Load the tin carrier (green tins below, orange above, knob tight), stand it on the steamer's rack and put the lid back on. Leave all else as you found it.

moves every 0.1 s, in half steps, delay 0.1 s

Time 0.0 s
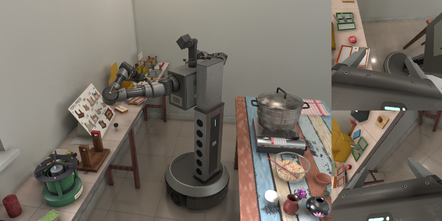C528 R514730849430567524560538570110e619693852 L451698736547567558579497439110e400683644

hold
R500498500 L500498500
R500490500e500492500 L500490500e500492500
R500482500e500482500 L500482500e500482500
R500470500e500470500 L500472500e500470500
R500464500e500464500 L500464500e502462500
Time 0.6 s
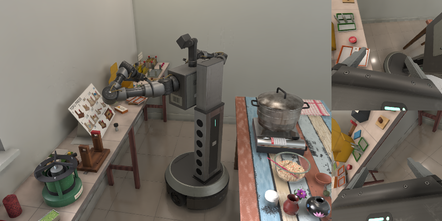C528 R514727849430567524560538570110e619690852 L451696736547567558579497439110e400680644

R500454500e500456500 L500454500e500456500
R500448500e498452502 L500448500e500452502
R500448500e498452502 L500448500e498454504
R500452498e498454502 L500452498e499456504
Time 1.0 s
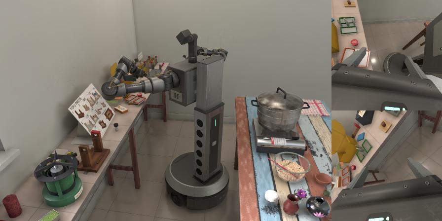C528 R514718849430567524560538570110e619681852 L451687736547567558579497439110e400671645

R500452498e500454500 L500452500e500454502
R500452500e500452500 L500452500e500452500
R500454500e500454500 L500454500e500452500
R500454500e500452500 L500454500e500452498
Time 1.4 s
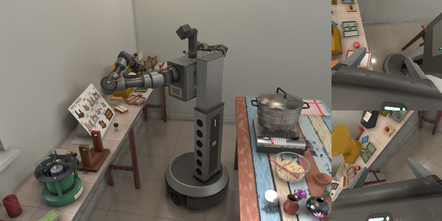C528 R514708849430567524560538570110e619672852 L451677736547567558579497439110e400662645

R500452500e500452500 L500452500e500452498
R500454500e500454500 L500454500e500456500
R502458500e500458500 L500456498e500458500
R500462500e500462500 L500462500e500460500
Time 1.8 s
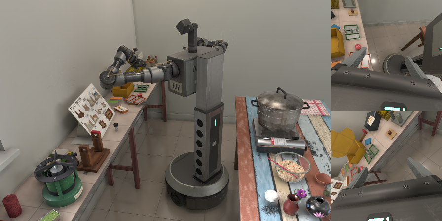C528 R514699849430567524560538570110e619663852 L451668736547567558579497439110e400653645

R500458500e500458500 L500458500e500458500
R500456500e500456500 L502456500e500456500
R500460500e500460500 L500460500e500460500
R500462498e500462500 L500462500e500462500
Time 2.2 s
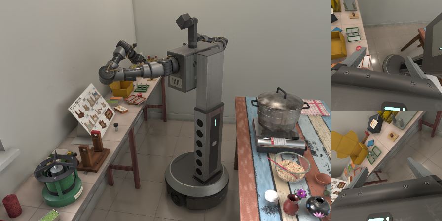C528 R514691849430567524560538570110e619655852 L451660736547567558579497439110e400645645

R500460500e500460500 L500460500e500460500
R500460500e500460500 L500460500e500460500
R500460500e500460500 L500460500e500460500
R500460500e500460500 L500460500e500460500
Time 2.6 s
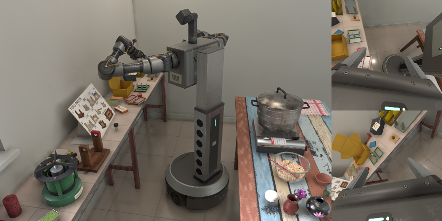C528 R514683849430567524560538570110e619647852 L451652736547567558579497439110e400637645

R500462500e502460500 L500462500e500460498
R500464500e502462500 L500464498e500462498
R500454500e500456500 L500456500e500456500
R500452500e500454500 L500452500e500454500
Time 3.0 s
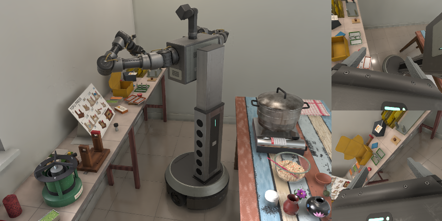C528 R514675849430567524560538570110e619639852 L451644736547567558579497439110e400629645

R500456498e500458500 L500456500e500458500
R502458498e500458500 L500458498e500458500
R500454500e500454500 L502454500e500454500
R500458502e500458500 L500458500e500458500
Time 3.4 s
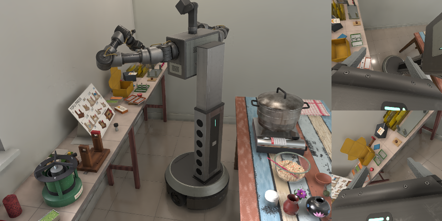C528 R514666849430567524560538570110e619630852 L451635736547567558579497439110e400620645

R500466500e502464498 L500464500e500462498
R500472500e504466499 L500472500e501466496
R500480500e502474498 L500480500e501474496
Le500490498
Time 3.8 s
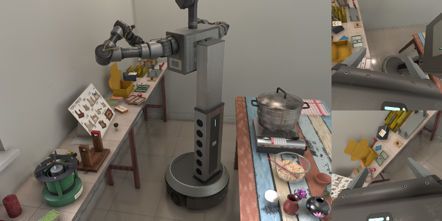C528 R514660849430567524560538570110e619623852 L451629736547567558579497439110e400613644

hold
R500498500
hold
hold
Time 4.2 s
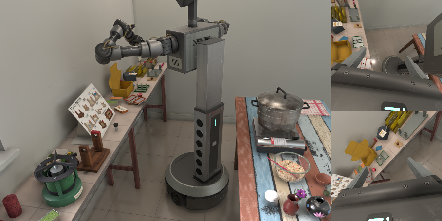C528 R514659849430567524560538570110e619623852 L451628736547567558579497439110e400613644

hold
R501504496499500490466 L489504507496490499460
R501510492501500480500e447476518 L476508513492480501500
R502514488500502470500e426458527 L461514521488470500500
R502516486501502464500 L453518524486464500500
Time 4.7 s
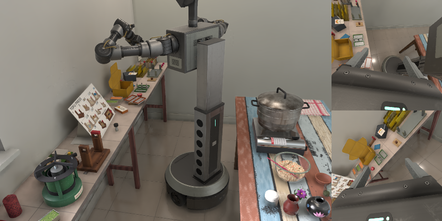C528 R514660848436573524563533570084e611619855 L448629738542569559584495446084e400612647

R502516484501502462500e407428520 L453520524486462500500e493482523
R504514484501502460500e412406511 L453518524486462500500e496466520
R508514487501502460500e415396501 L455518522486462500500e498460518
R510512485499502462500e418410496 L455518522486462502500e497462524
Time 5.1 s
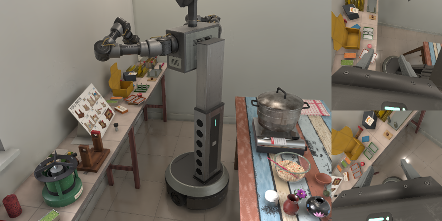C528 R515664845457587525571516569076e594603858 L439633743527575560595491470070e399607651

R507510489500502470500e433432491 L455518522486462502500e497460526
R505506493501502478500e451452492 L455522522486462500500e498460530
R502506496500502486500e467468492 L459526521486460500500e498460530
R502502498499500492500 L464528518486462502500e500460534
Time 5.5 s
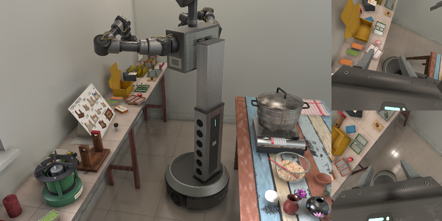C528 R516666843474593525573502568076e583592856 L430637747511581558599489497070e398600656

L468532514486462502500e501458536
L470536512486462500500e503458539
R500500500500500500500 L473544509484460500500e503458543
L475550507484462500500e504458547
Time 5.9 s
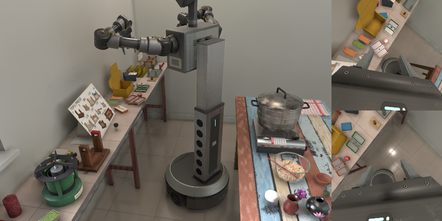C528 R516666843477594525573500568076e582591856 L423644750496586550597490524070e398592664

L479554505486462502500e505460553
L481558504486462502500e507462559
L484562500486462500500e510466564
L482568500486462500500e508480567
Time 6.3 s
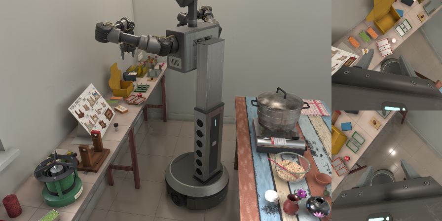C528 R516666843477594525573500568076e582591856 L419656751484591538587495549070e400585675

L476576501488462500500
L467584502490462501500
L457594503494462501500
L449600502498466502500
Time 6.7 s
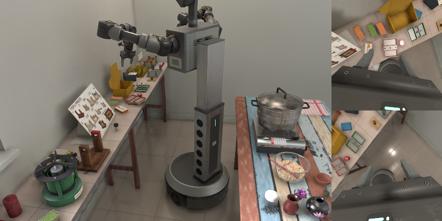C528 R516666843477594525573500568076e582591856 L414671752476594525571499570070e399590687

L445604501500468502500e489566525
L445606501500470502500e491570523
L445604505502470502500e494568519
L445606505502470502500e496574518
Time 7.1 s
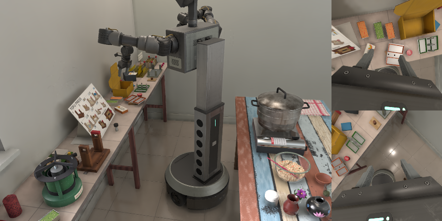C528 R516666843477594525573500568076e582591856 L403692752470594518554501584070e397603692

L443604505502470502500e500570518
L443604505502472502500e501570520
L443604505502472502500e503570521
L447598503502474502500e507564523
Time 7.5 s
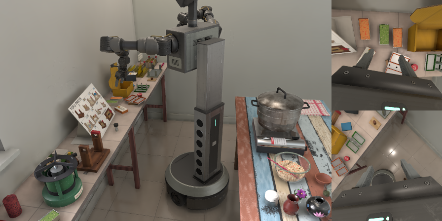C528 R516666843477594525573500568076e582592856 L392713753466593512536501593070e397617697

L455580502502476502500
L467560504502482502500
L479538503502488500500
L490522503
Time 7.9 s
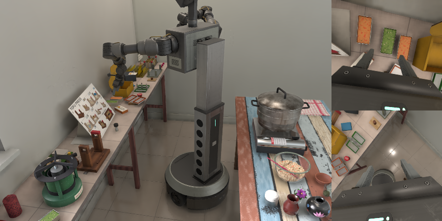C528 R516666843477594525573500568076e582592856 L384728754463593507521501598070e399626701

hold
hold
hold
hold
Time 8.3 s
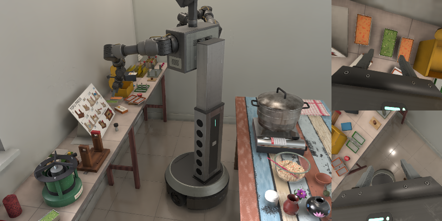C528 R516666843477594525573500568076e582592856 L383730754463593507520500598070e399627701

L494512501500500500495
L488526502
L479548505
L475558507500498500500
L479562505
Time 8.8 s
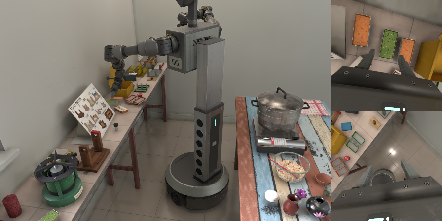C528 R516666843477594525573500568076e582592856 L380736754464593507520500598065e401633703

L487556504
L496546503
L500538502
L500526498
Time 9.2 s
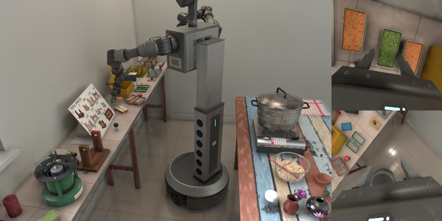C528 R516666843477594525573500568076e582591856 L377747755464593507519501598065e404640706

L500516500
L500506500
hold
hold
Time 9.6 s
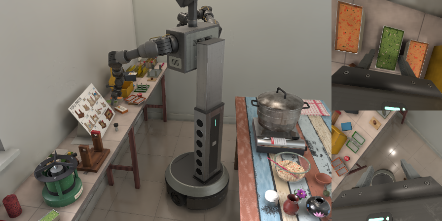C528 R516666843477594525573500568076e582592856 L377750755463593507519500598065e404642706

L500500500500500500482
hold
hold
hold
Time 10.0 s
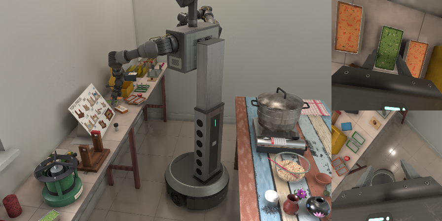C528 R516666843477594525573500568076e582592856 L377750755463593507519500598051e404642706

hold
L500500500500500500495
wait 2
L500496500
L500484500
L500466500
L500438500
L502412500500502500500e478436481
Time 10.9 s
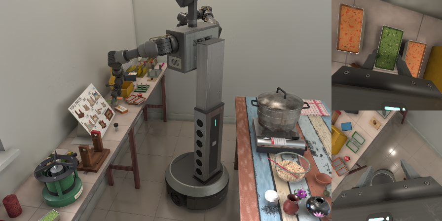C528 R516666843477594525573500568076e582592856 L377746755464593507519500598051e403638704

L504394499500506500500e477424477
L508388499500510500500e479422473
L510384499500516500500e482420467
L512382500500520500500e483420462
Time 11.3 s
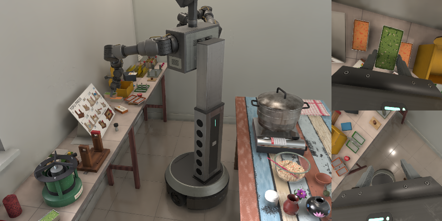C528 R516666843477594525573500568076e582591856 L378726755464593509524500597051e398622699

L514380500500522500500e486422464
L516382500500522500500e493426463
L522382499500524500500e496426465
L533386498500524500500e500428466
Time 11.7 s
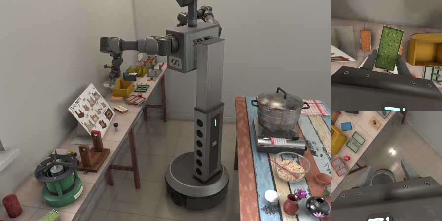C528 R516666843477594525573500568076e582591856 L381703755466593514538500592051e397608691

L547390496500526500500e504432470
L563400494500528500500e506438472
L580412492500530500500e507444477
L590424489500528500500e511444489
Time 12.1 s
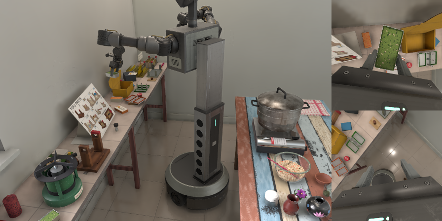C528 R516666843477594525573500568076e582591856 L391682754469593521554500584051e397595685

L596434488500528500500e518436500
L596442488498526500500e519432506
L582454490498522500500e517448508
L564466492498516500500e511466507
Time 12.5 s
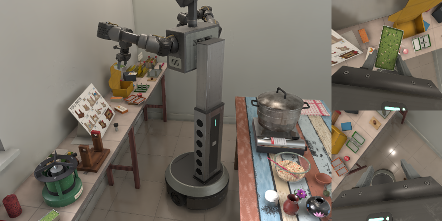C528 R516666843477594525573500568076e582591856 L409670752472593526568500573051e401583686

L541478495500512498500e508480501
L523488497e506486501
L510496499
L504498501
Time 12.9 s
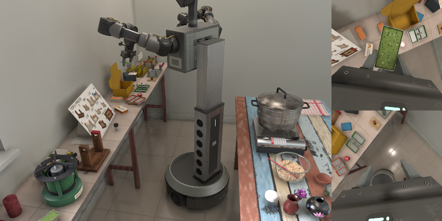C528 R516666843477594525573500568076e582592856 L416666751475593527573500568051e402580686

hold
hold
hold
hold
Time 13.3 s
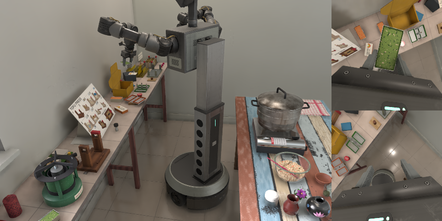C528 R516666843477594525573500568076e582591856 L417666751475593527573500568051e402580686

B500500503
B501500507
B502500513
B502500518
B502500524
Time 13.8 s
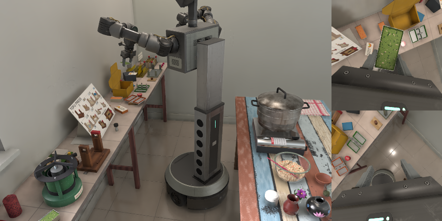C528 R513666842476594524572500570076e577591857 L415666749474593527572500570051e402580682

R498500498 B503500529
L501498496 B504500533
B504500538
B505500543
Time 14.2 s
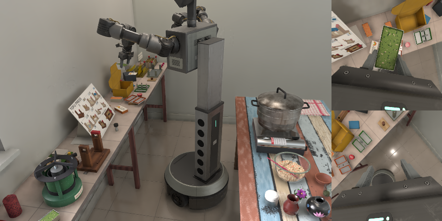C528 R500666839474594522565500576076e561592860 L411666737472593524565500576051e404580669

B505500548
B506500553
R498498498 B506500556
L501498496 B507500560
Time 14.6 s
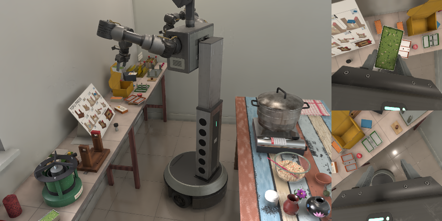C528 R480666833471594518554500584076e537592862 L407666719469593520554500584051e410580649

B507500565
L500498498500500502500 B508501569
R500500498 B508501572
B508501573
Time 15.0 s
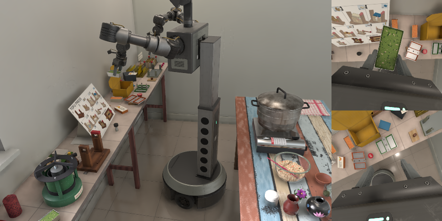C528 R454666819468594512537500593076e504591858 L405666693465593513537500593051e421580625

B508501577
B509501579
L502498498 B509501582
B509501583
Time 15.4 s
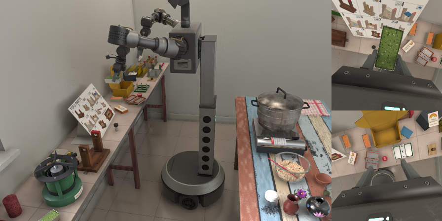C528 R429666797466594505515500599076e468591846 L409666663463593505515500599051e441580600

B509501586
B510501588
R500498498 B510501588
B510501589
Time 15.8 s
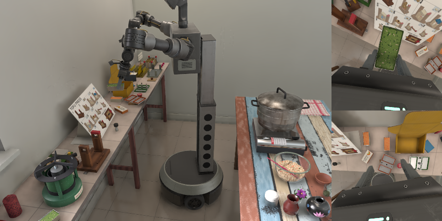C528 R407666766466594496490500599076e432591823 L421666632463593496490500599051e468580579

B510501590
B510501590
B510501590
B510501589
